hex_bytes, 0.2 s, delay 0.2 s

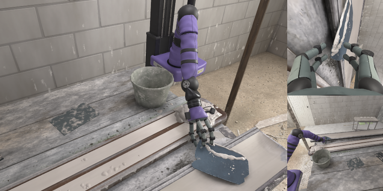R 267 689 616, 20 64 -74, 23 -76 -61, 45, tips 18 -30 146, 18 30 147, -18 30 147, -18 -30 147. Camera 752, 2 59 80, 100 -3 0

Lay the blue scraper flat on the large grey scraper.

7D381282E8007F5809A42800800800800800800800800800800800800
